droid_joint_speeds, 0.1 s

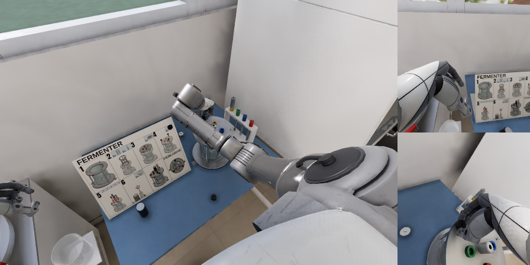R joints 29 22 -12 75 -9 -95 85, 672 -443 966, 1 1 -100, 26 -97 -1, 17, tips 16 33 134, 27 67 135, 7 65 134, -11 47 60. L joints 50 80 -85 134 4 -42 132, 537 204 1123, 12 -56 -82, -98 -21 0, 18, tips 16 -27 122, 18 -75 123, 7 -47 80, -11 -43 71. Torso joints 920. Base. Head -34 48. Camera 119 -43 1617, 55 -37 -74, -56 -83 0

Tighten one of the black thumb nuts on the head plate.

[0.20, -0.13, 0.13, -0.34, -0.13, -0.25, 0.47, 0.98, 0.000, 0.000, 0.000, 0.000, 0.000, 0.000, 0.000, 0.000, 0.000, 0.000, 0.000, 0.000, -0.01, 0.01, 0.00, 0.02, -0.01, -0.01, 0.01, 0.83, 0.000, 0.000, 0.000, 0.000, 0.000, 0.000, 0.000, 0.000, 0.000, 0.000, 0.000, 0.000, 0.000, 0.000, 0.000, 0.00, 0.00, 0.00]
